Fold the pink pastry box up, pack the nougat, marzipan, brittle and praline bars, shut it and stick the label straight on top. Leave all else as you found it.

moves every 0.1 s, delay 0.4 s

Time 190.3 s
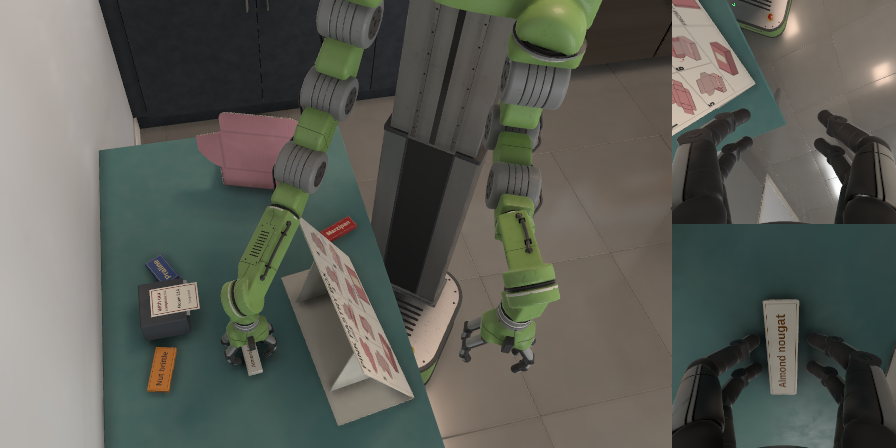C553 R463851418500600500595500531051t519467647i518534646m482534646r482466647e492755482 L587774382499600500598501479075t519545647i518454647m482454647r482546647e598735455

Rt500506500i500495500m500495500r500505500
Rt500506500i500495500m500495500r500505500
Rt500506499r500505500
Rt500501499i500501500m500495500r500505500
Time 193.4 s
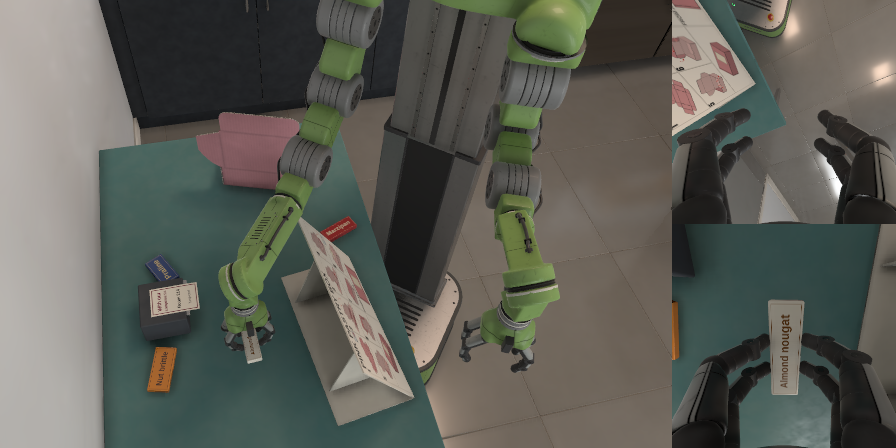C553 R463833419499600500595501531030t519479646i518525646m482524646r482477646e495756488 L587774382499600500598501479075t519545647i518454647m482454647r482546647e598735455

R500492501
R501472501
R502454502
R507448503500499500500
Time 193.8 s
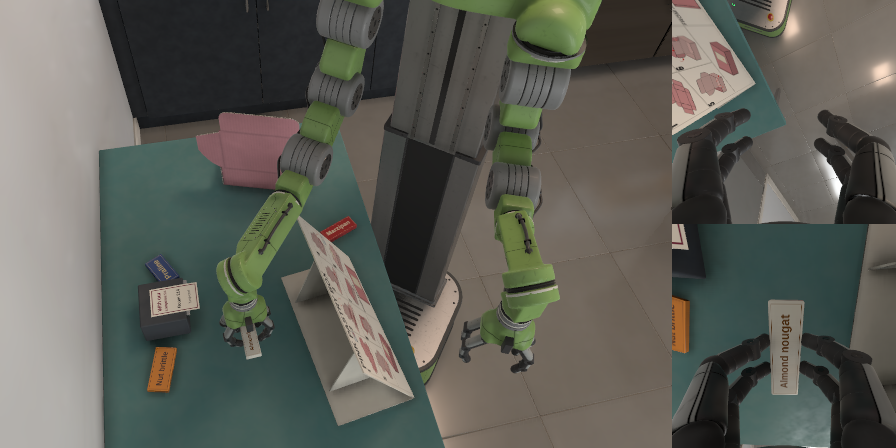C553 R463829418500600500595500531030t519479646i518525646m482524646r482477646e495756488 L586774382499600500598501479075t519545647i518454647m482454647r482546647e598735455

R514448504500497500500
R522452506501494499500
R528455507501492499500
R531457507501492499500
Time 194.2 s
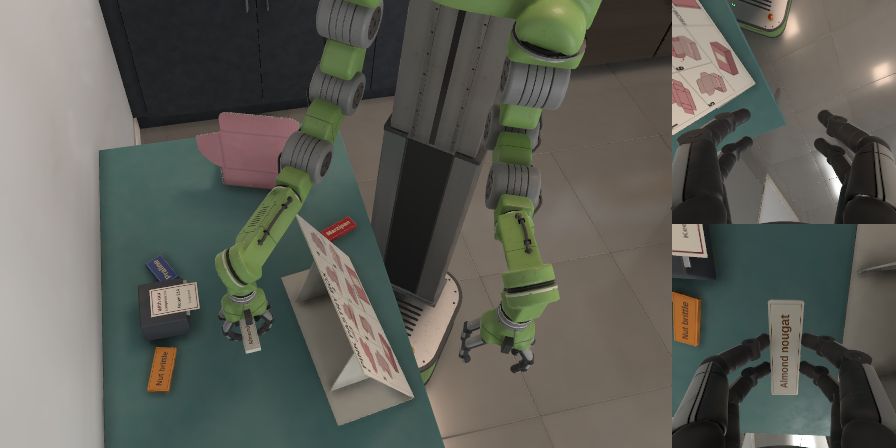C553 R463818418500600500595500531030t519479647i518525646m482524646r482477646e495754489 L586774382499600500598501479075t519545647i518454647m482454647r482546647e598735455

R533457507501492499500
R534457508501491500500
R533458508501491500500
R533457508501492499500
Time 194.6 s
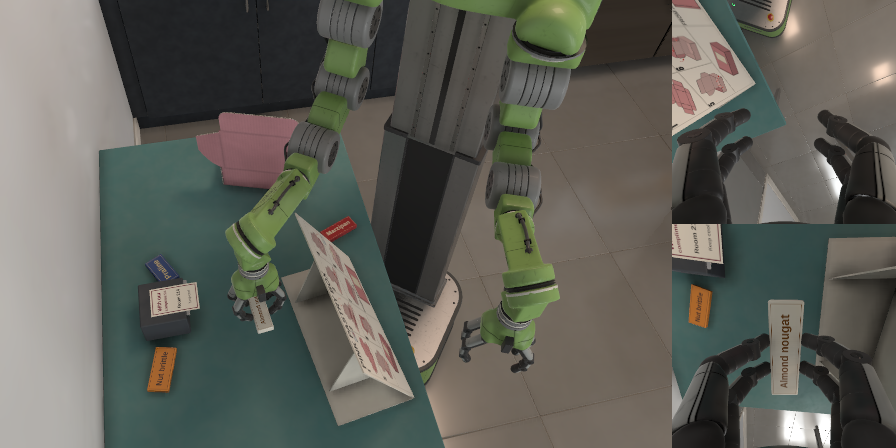C553 R472797420500600499593501538030t519479647i518525646m482524646r482477646e499748492 L586774382499600500598501479075t519545647i518454647m482454647r482546647e598735455

R529463508501493499500
R517479505501495499500
hold
R500499501
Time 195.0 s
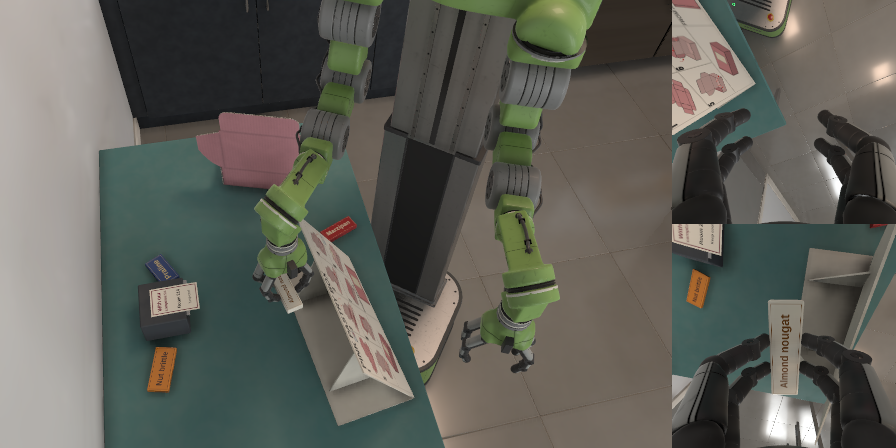C553 R486779422499600499587501549030t519479647i518525646m482524646r482477646e505740494 L586774382499600500598501479075t519545647i518454647m482454647r482546647e598735454

hold
B499500498
B494501490
B485502477
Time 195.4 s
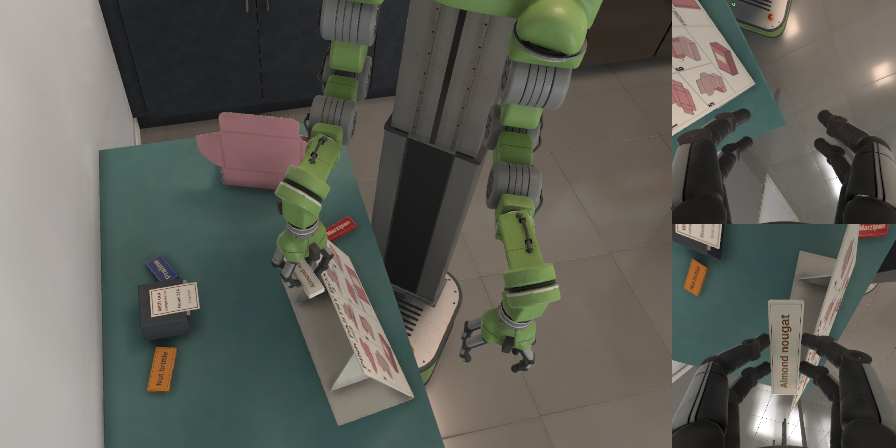C553 R494769424500600499583501555030t519479647i518525646m482524646r482477646e508732495 L587774382499600500598501479075t519545647i518454647m482454647r482546647e598735454

B475502462
B467503449
B461505440
B457506432
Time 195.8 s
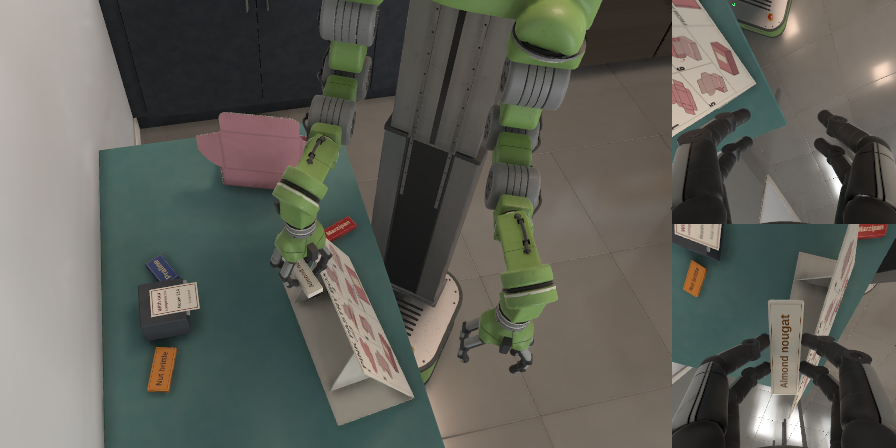C553 R493769425500600500584500554030t519479647i518525646m482524646r482477646e508732497 L585774382499600500598501478075t519545647i518454647m482454647r482546647e598735455

B455506428
B454507427
B456507430
B460506436
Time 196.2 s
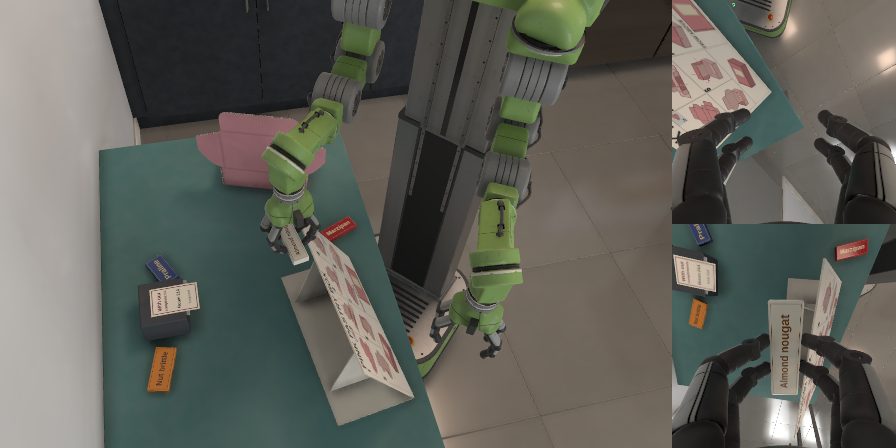C553 R486769448500600500591500542030t519479647i518525646m482524646r482477646e512732517 L571774393499600500593501464075t519545647i518454647m482454647r482546647e595735463

B465504445
B472503456
B481502469
B490501484
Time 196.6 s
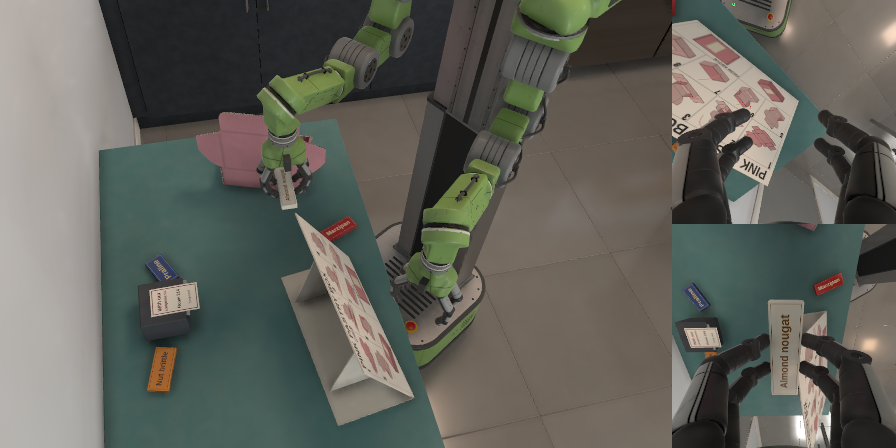C553 R482769484500600500598500521030t519479647i518525646m482524646r482477646e522732545 L553773412499600500583501445075t519545647i518454647m482454647r482546647e591735474

B495496494
B493486492
B487473485
B479461477
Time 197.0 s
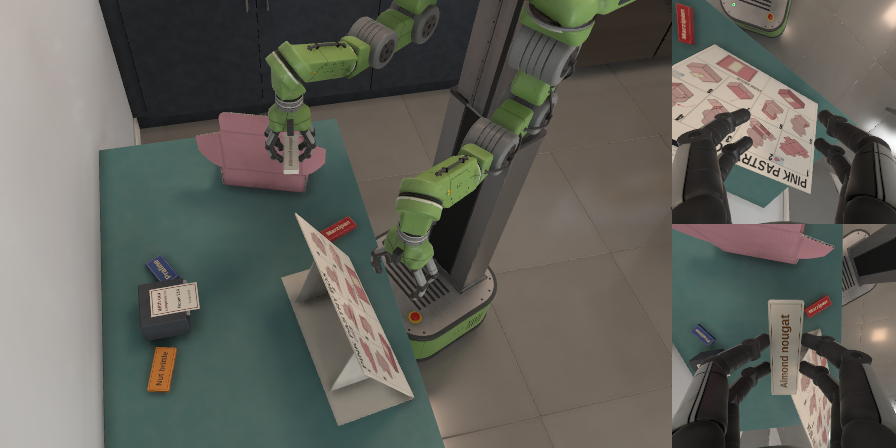C553 R485769507500600499600500507030t519479647i518525646m482524646r482477646e531732562 L545773425499600500575501434075t519545647i518454647m482454647r482546647e590735482

B474453473
B471449470
B472451470
B475456473
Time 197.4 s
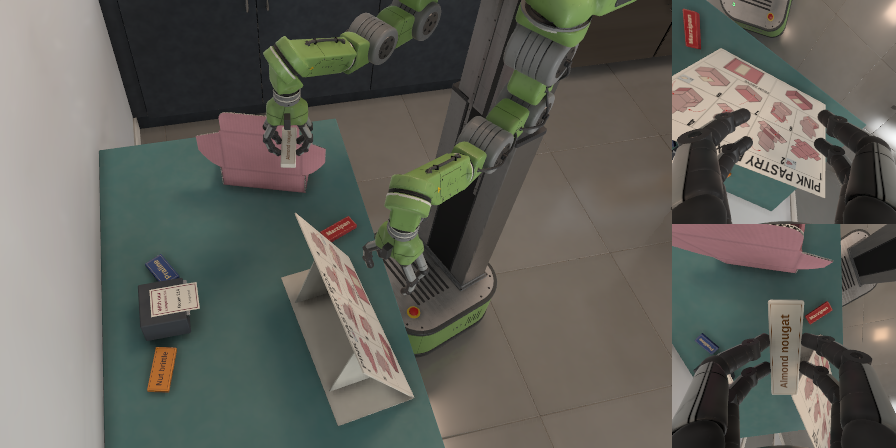C553 R482770514500600501600500504030t519479647i518525646m482524646r482477646e531732571 L540775430499600502573502432075t519545647i518454647m482454647r482546647e588735490

B481465479
B487476486
B494490493
hold
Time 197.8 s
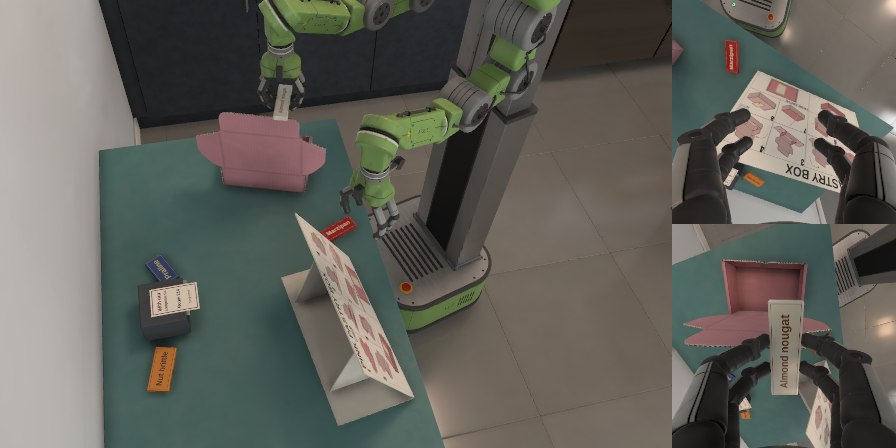C553 R477769554500600499600500495030t519479647i518525646m482524646r482477646e531732602 L528773466499600500567500425075t519545647i518454647m482454647r482546647e580735516

hold
hold
hold
hold
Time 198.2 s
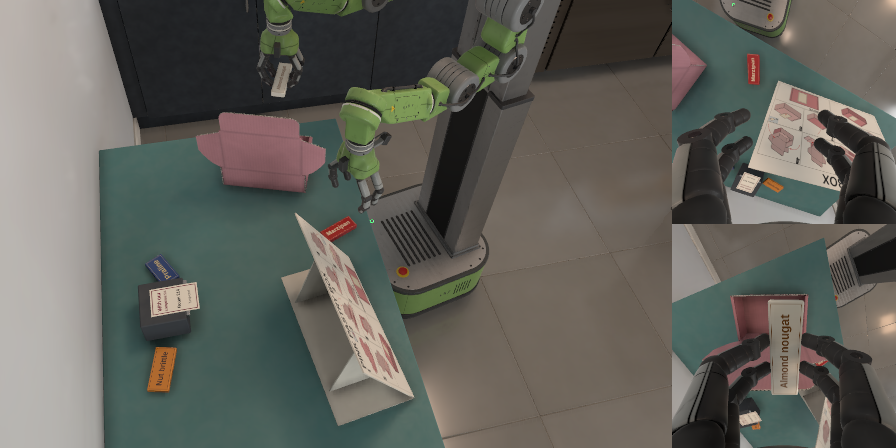C553 R476769571500600499600500491030t519479647i518525646m482524646r482477646e531732617 L522773481500600500563500423075t519545647i518454647m482454647r482546647e576735528

hold
hold
hold
hold
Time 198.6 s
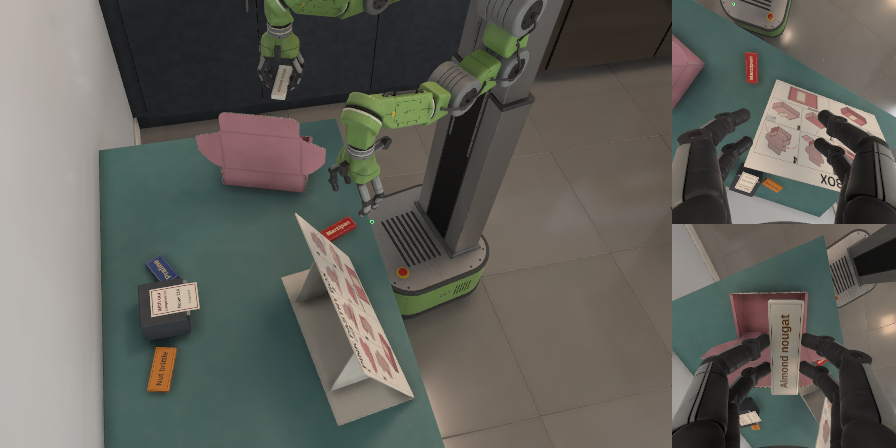C553 R476769569500600500600500491030t519479647i518525646m482524646r482477646e532732617 L522774478499600501563501422075t519545647i518454647m482454647r482546647e577735528

R500522499 L500514507
R499544500e501528502 L498527516500501500500e502509505
R499554501500501500500 L496533521
R498554501 L496532521
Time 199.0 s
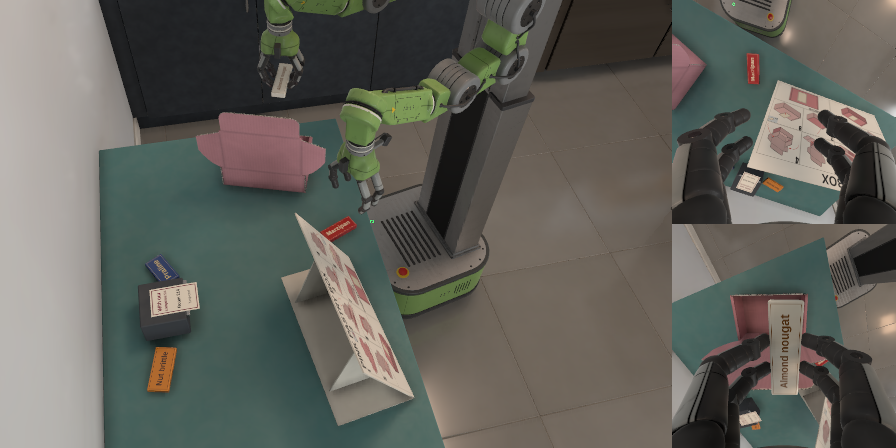C553 R476769570500600500600500491030t519479647i518525646m482524646r482477646e532732617 L522773480499600500563501422075t519545647i518454647m482454647r482546647e577735529

R498555500 L497533520
R499554498 L497532518500501500500
R500553495 L497533518
R500553494 L497533518500501501500
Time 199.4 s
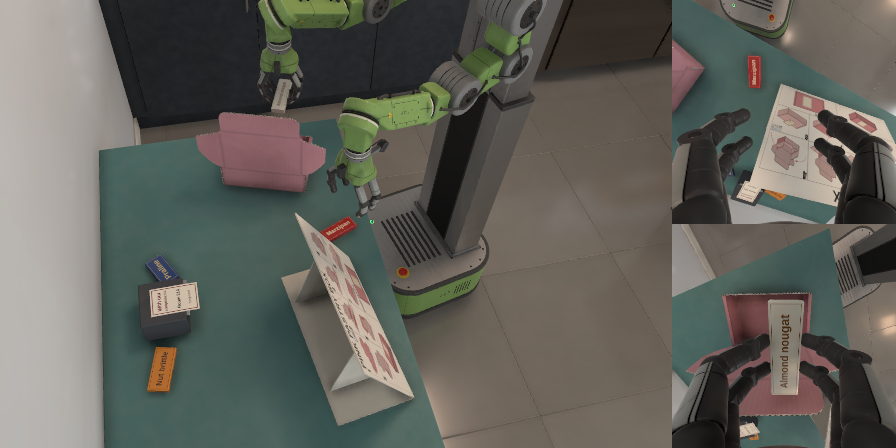C553 R475784569501600500600499490030t519479647i518525646m482524646r482477646e532741617 L521783484500600501563501422075t519545647i518454647m482454647r482546647e579739532

R501551495 L497533519
R501548496 L497532519499501500500
R501543498 L498532519
R501538499 L497532519500501501500
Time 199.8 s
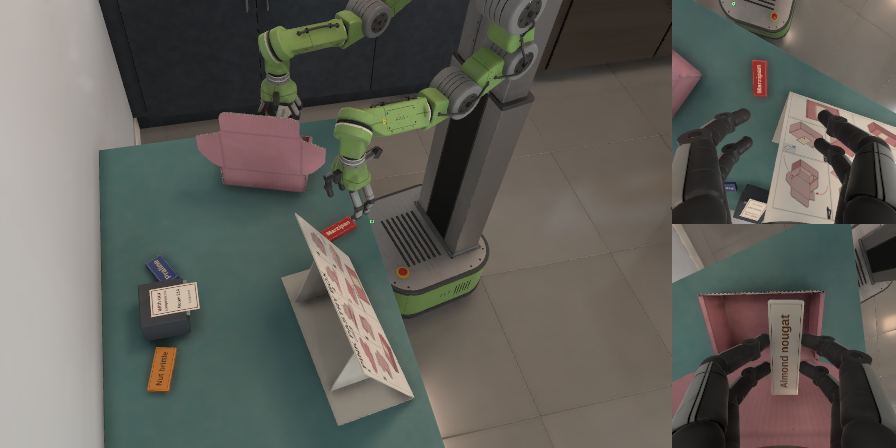C553 R474808568501600500599499490030t519479647i518525646m482524646r482477646e533753617 L520798492500600501562500422075t519545647i518454647m482454647r482546647e581748537

R501535500 L497533519
R501535501 L497533519500501501500
R501535501 L497532518
R501532501 L497530517500501500500
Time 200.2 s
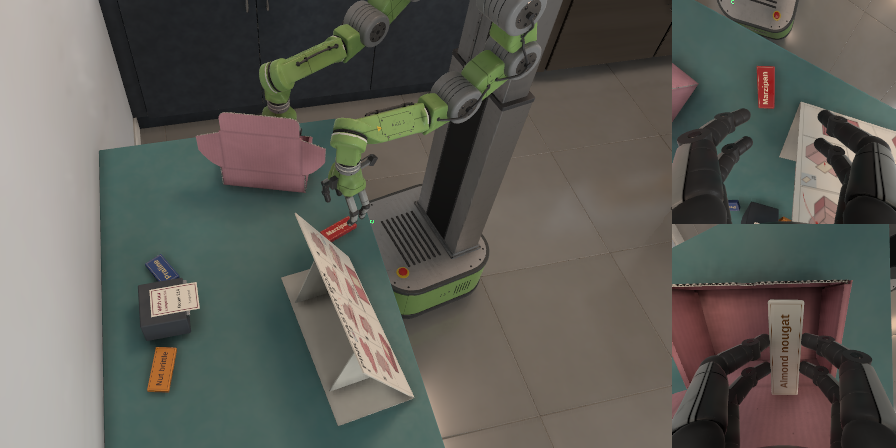C553 R474829566501600501599499490030t519479647i518525646m482524646r482477646e532759616 L518813500500600500561500421075t519545647i518454647m482454647r482546647e584754541

R501520501 L499519511
hold
hold
R501499501
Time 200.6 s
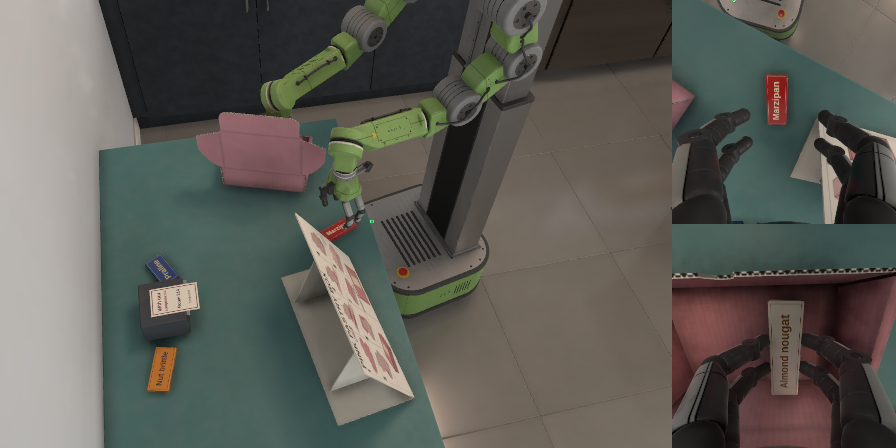C553 R474845566501600500600499490030t519479647i518525646m482524646r482477646e530761614 L517827508500600500560500420075t519545647i518454647m482454647r482546647e585759544

hold
Rt500505499i500491498m500492498r500507498 L500502501t500498500i500503500m500502500r500497500
Rt500502499i500497499m500497499r500502499 L500514500t500496500i500505500m500505500r500495500
Rt500499500i500501500m500501500r500499500 L501526499
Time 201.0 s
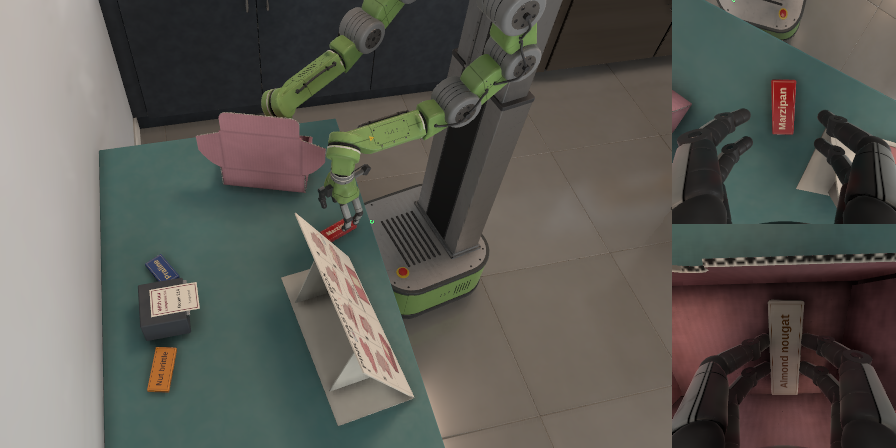C553 R474850566500600500599500490030t519479647i518525646m482524646r482477646e529762614 L516832511500600500559500420075t519545647i518454647m482454647r482546647e586761544

Rt500499500i500502500r500499500 L501530500t500496500i500505500m500505500r500495500
R501495500t500498500i500502500m500502500r500498500 L501528500t500496500i500505500m500505500r500495500
R501476500t500498500i500502500m500502500r500498500 L501525501t500495500i500505500m500505500r500495500
R501455501t500493500i500505500m500506500r500495500 L501522501t500495500i500505500m500505500r500495500
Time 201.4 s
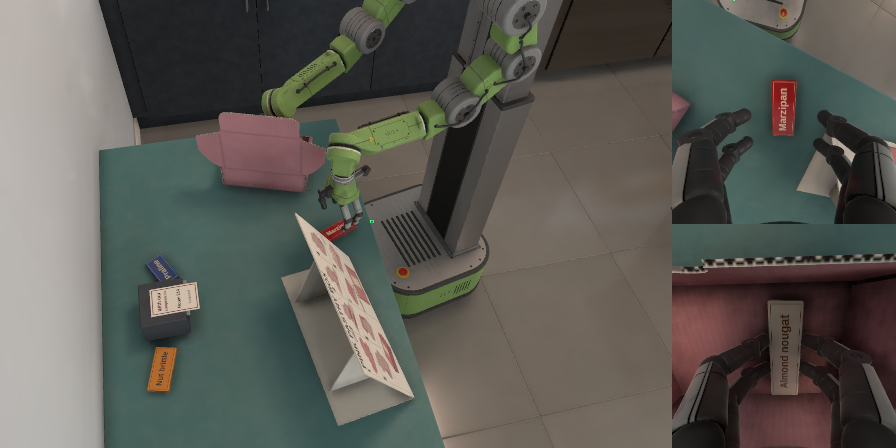C553 R474850566500600500600500490031t519478647i518525646m482524646r482477646e529762614 L516835511500600500559500420072t519544647i518456647m482456647r482544647e585761544

R501446503500501500500t500488500i500511500m500511500r500489500 L501513501t500495500i500505500m500505500r500495500
R500445506500504500500t500484500i500515500m500515500r500484500 Lt500495500i500505500m500505500r500495500
R497447513501511499500t500483500i500518500m500518500r500482500 Lt500494500i500505500m500505500r500495500
R494451521501519499500t500484500i500517500m500517500r500483500 Lt500494500i500505500m500505500r500495500
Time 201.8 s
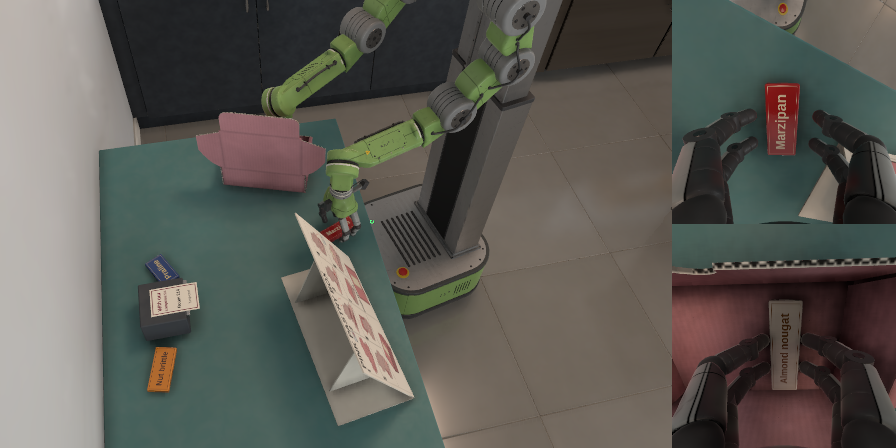C553 R474846566500600500600500490036t519476647i518528646m482526646r482475646e530761615 L516848510500600501559500420061t519539647i518462647m482461647r482538647e583764543

R492455529500525499500i500510500m500510500 Lt500494500i500505500m500505500r500495500
R490458535500530499500i500504500m500505500 Lt500494500i500505500m500505500r500495500
R489459538501535499500 Lt500494500i500505500m500505500r500495500
R488461537501539499500 Lt500494500i500505500m500505500r500495500
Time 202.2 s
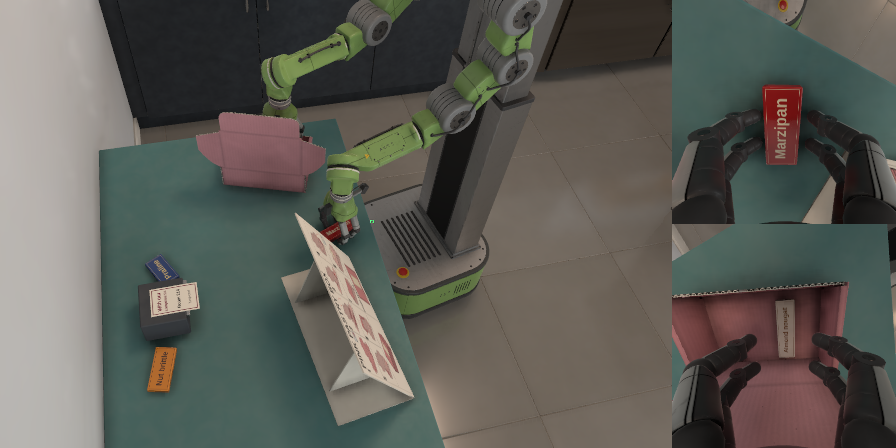C553 R474822569499600499598501482066t519460647i518542647m482541647r482460647e534758618 L516851510500600500559500420050t519532647i518467647m482466647r482534647e583765543

R487463534501543499500 Lt500498500i500505500m500505500r500495500
R487465531500545499500 Lt500499499i500500499m500500499r500495500
R487467529500545499500 Lr500498500
R487468529501546499500e491480506 L502498501t500493498i500506498m500506498r500495498
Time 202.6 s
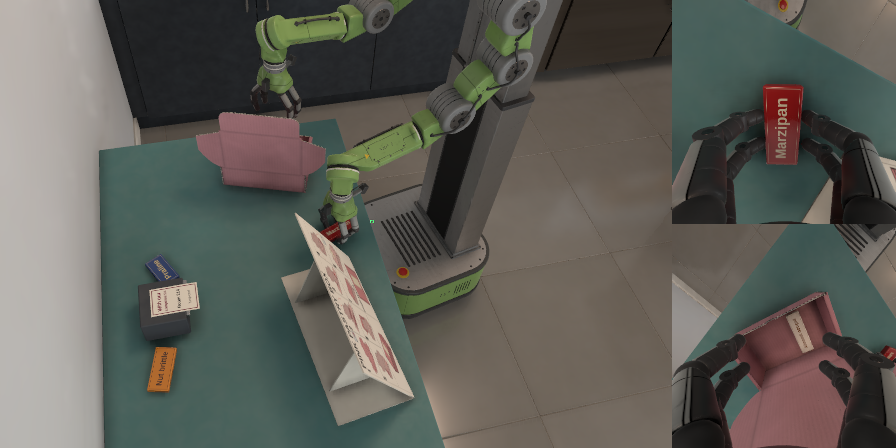C553 R470804583499600499582501442086t519450647i518551647m482551647r482450647e535751625 L516851510500600500559500420039t519525647i518471647m482471647r482529647e583765543

R487468528501545499500e489483505 L501478501t500490497i500513497m500513497r500491497e500499500
R486468527500545500500 L500455500r500490498
R487469528500546500500e488484505 L501445501r500491498e505495502
R490471526500542500500 L502448501
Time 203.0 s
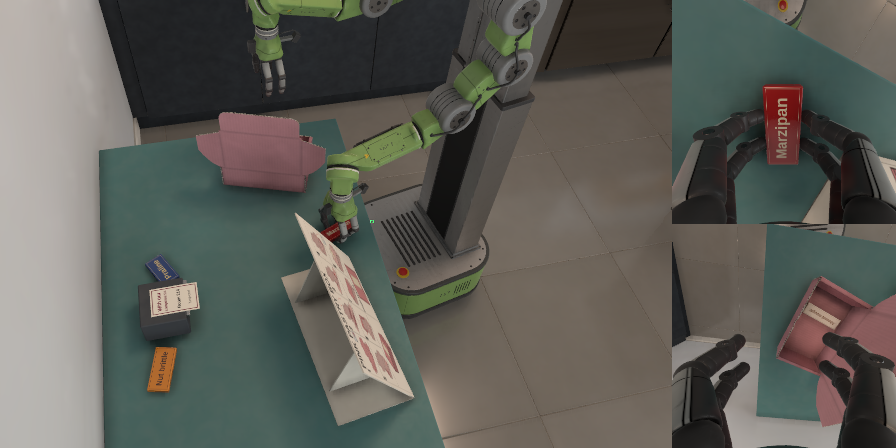C553 R464789596499600499529500404086t519449647i518551647m482551647r482449646e533742629 L516851510500600500559500420039t519525647i518471646m482472646r482526647e582765543

R494481516500526500500e491492502 L501466500
R498493506e494500500 Le498486499
R500500501501502500500 Le497490499
hold
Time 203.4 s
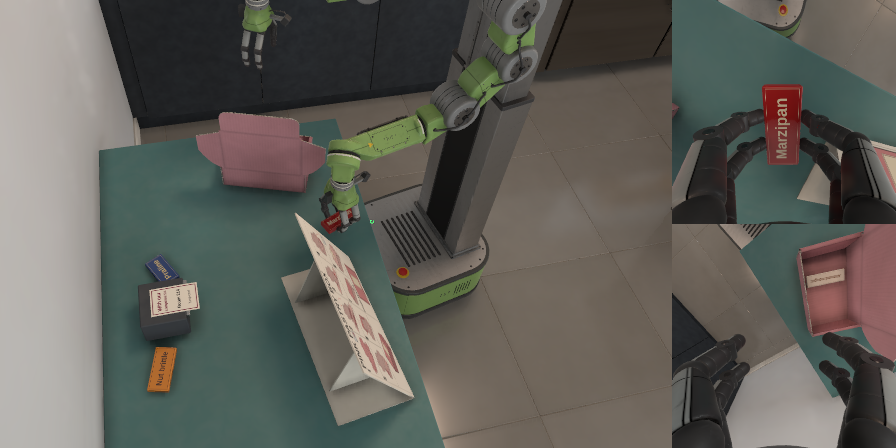C553 R459775608500600500462500407086t519449647i518551647m482551647r482449646e530734632 L516836510499600500559500420036t519524647i518472646m482473646r482525646e586763544

hold
R502499500 L502499501
hold
L501498501
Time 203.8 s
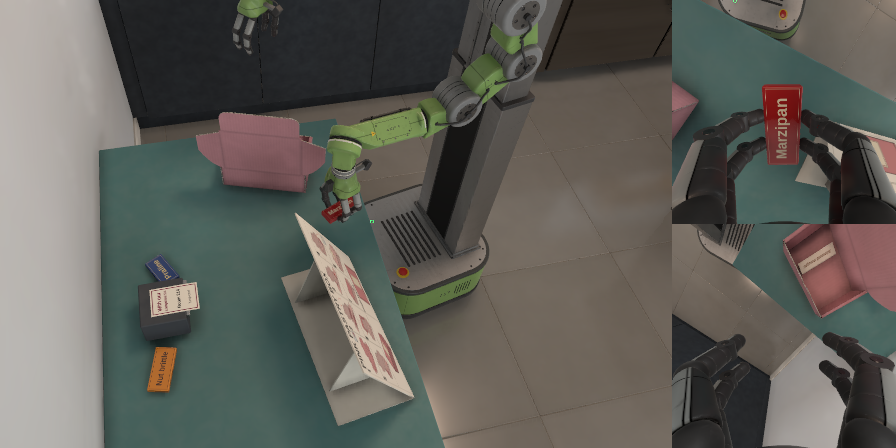C553 R457771613500600500441500419086t519449647i518551647m482551647r482449646e528732633 L516827510500600500559500420036t519524647i518472646m482473646r482525646e586760544

hold
hold
R501500500
hold
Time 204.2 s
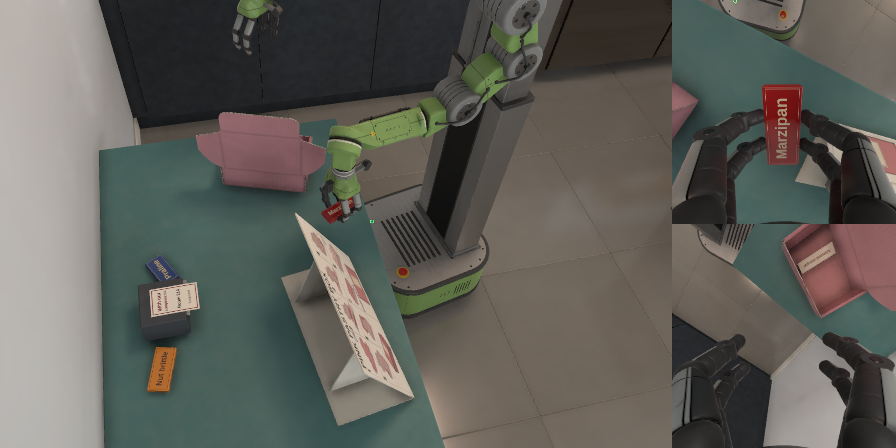C553 R457771612500600500441500419086t519449647i518551647m482551647r482449646e528732633 L517827510500600500559500420036t519524647i518472646m482473646r482525646e586760544

hold
L509499522500493500500
L515499543500486500500
L517499552500484500500
L515498552500484501500
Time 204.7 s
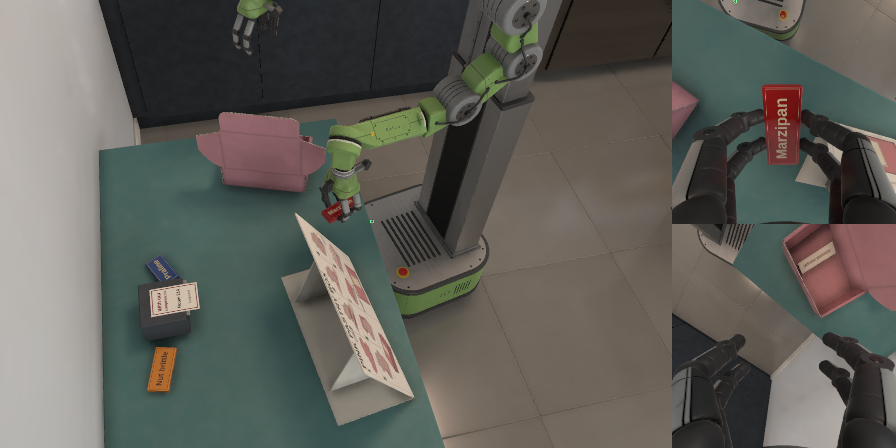C553 R457771612500600500441500419086t519449647i518551647m482551647r482449646e528732633 L516827510500600500559500420036t519524647i518472646m482473646r482525646e586759544

L508499552500485500500
L501499552501485500500
L494499552501486500500
L488498551501487500500
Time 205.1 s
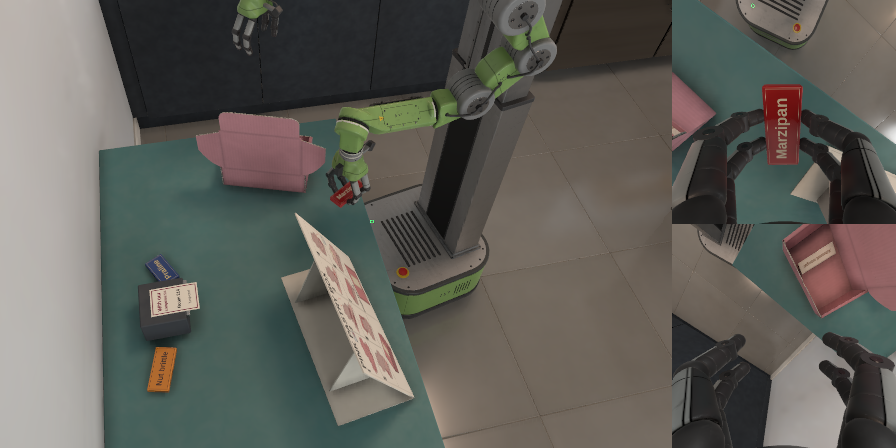C553 R457771612500600500441500419086t519449647i518551647m482551647r482449646e528732633 L522827528500600500574500432036t519524647i518472646m482473646r482525646e595759550

L481497549501486500500
L474497543501486500500
L462498529501487501500
L453498514501488501500
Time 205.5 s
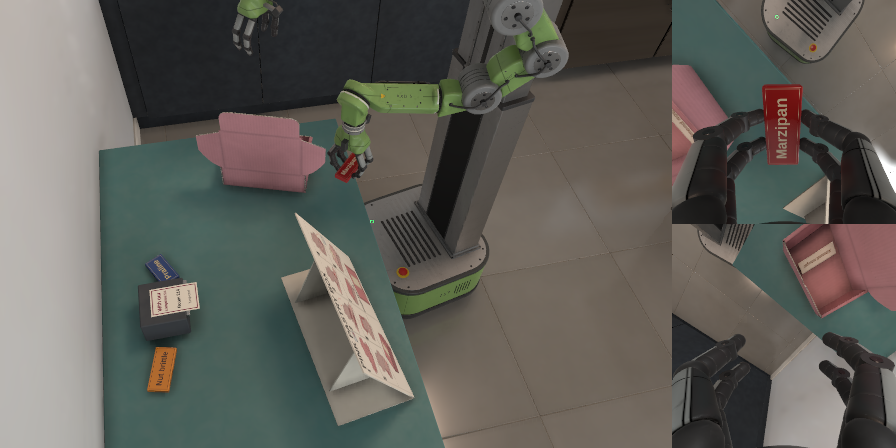C553 R457771612500600500441500419086t519449647i518551647m482551647r482449646e527732633 L523826550500600499586500450036t519524647i518472646m482473646r482525646e600757553

L448498504501490501500
L447498499501491501500
L448499497500491501500
L450501497500491501500
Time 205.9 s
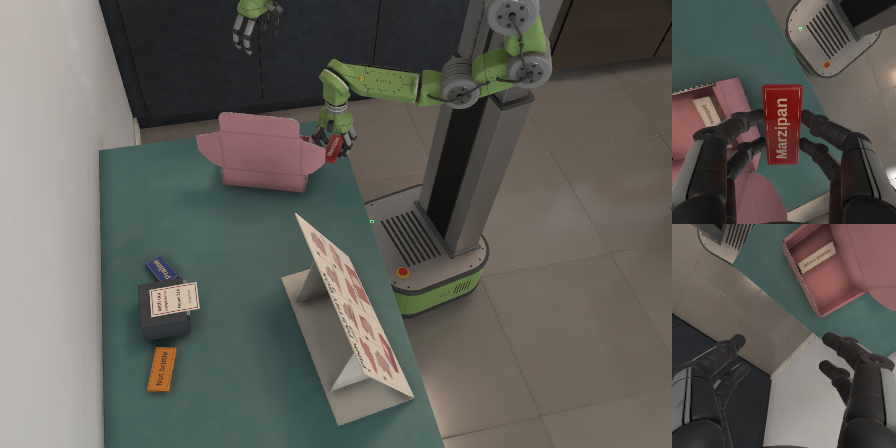C553 R457771613500600500441500419086t519449647i518551647m482551647r482449646e528732633 L509826566500600499595500468036t519524647i518472646m482473646r482525646e588756555

L457509498500492501500i500511498m500511498r500490497
L467518498500494502500
L482526498500497502500
L493531498
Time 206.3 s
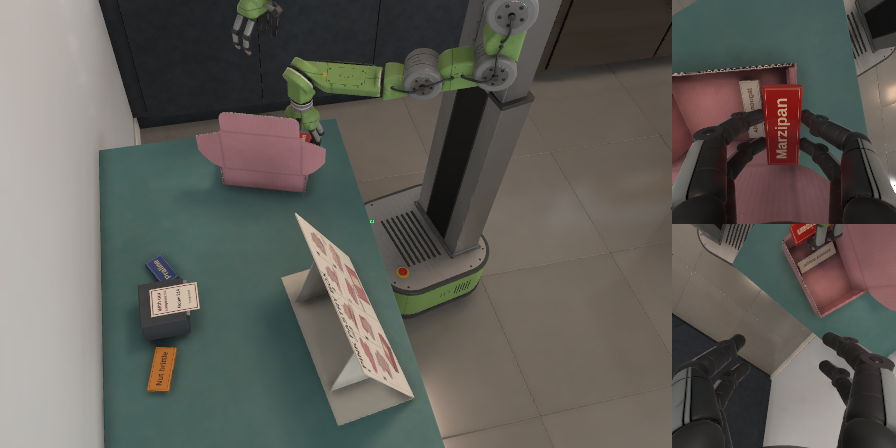C553 R457771612500600500441500419086t519449647i518551647m482551647r482449646e528732633 L487826566501600499598499482036t519524647i518472646m482473646r482525646e565751558

L500533499
L502530499
L502519499
L501506499
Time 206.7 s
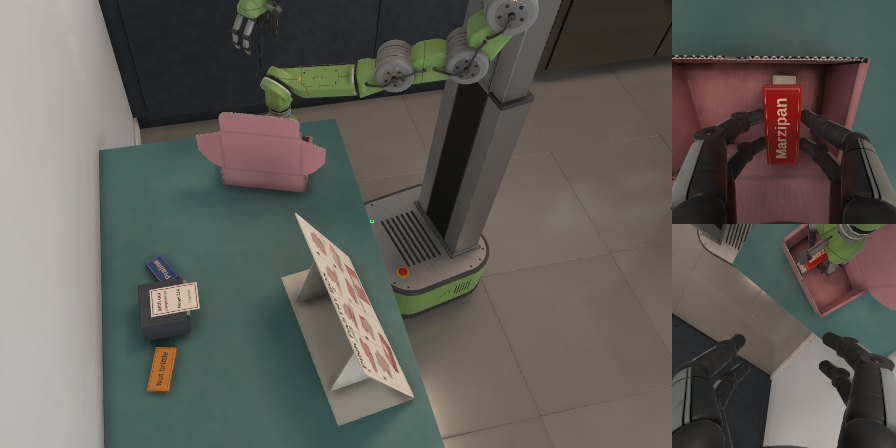C553 R457771613500600500441500419086t519449647i518551647m482551647r482449646e528732633 L474836566501600499599499489036t519523647i518472647m482473647r482525646e548747559

hold
hold
hold
hold
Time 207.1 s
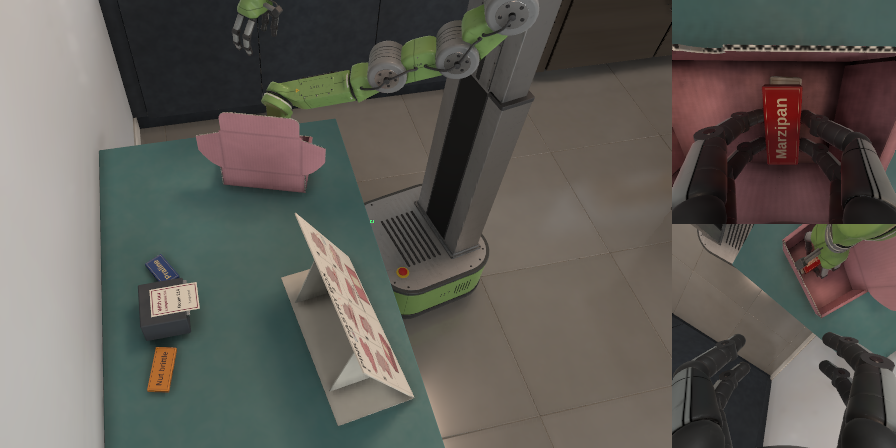C553 R457771613500600500441500419086t519449647i518551647m482551647r482449646e528732633 L474846566500600500599500489036t519523647i518472647m482473647r482525646e543748559

L501500499500499500500
L501500498
hold
hold
hold
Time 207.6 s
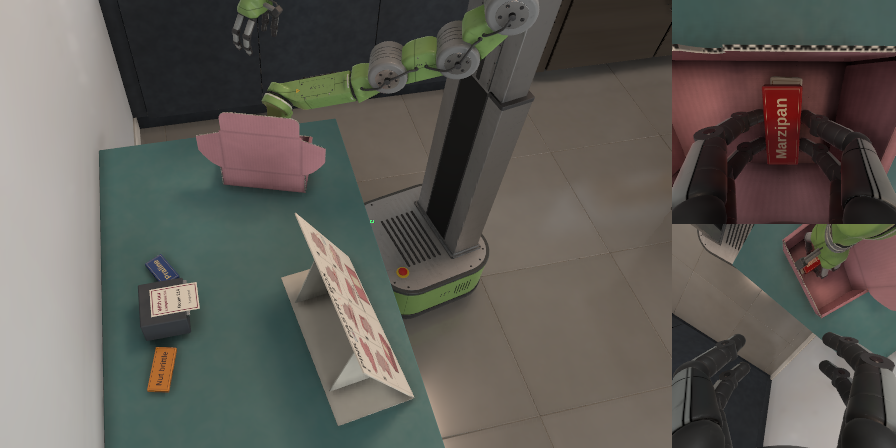C553 R457771613500600500441500419086t519449647i518551647m482551647r482449646e528732633 L474846566500600500599500489036t519523647i518472647m482473647r482525646e543748559

Lt500496499i500506499m500506499r500495499
Lt500501500i500501500m500501500r500499500
Li500499500m500499500r500501500
Lt500501500i500498500m500498500r500502500
Lt500502500i500498500m500498500r500502500
Lt500503500i500497500m500497500r500503500
Lt500510500i500492500m500492500r500508500
Lt500514500i500487500m500487500r500513500
